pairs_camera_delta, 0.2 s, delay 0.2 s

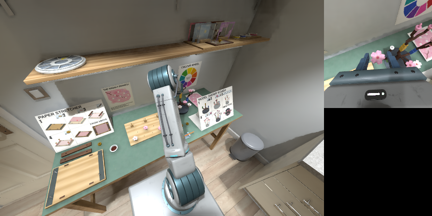R 86 -130 971, -11 3 99, 99 -10 11, 52. Camera 812, 0 -73 -69

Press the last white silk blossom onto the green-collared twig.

position x=-4 y=-4 z=-25 rotation rx=-0.1 ry=-0.4 rz=-0.3
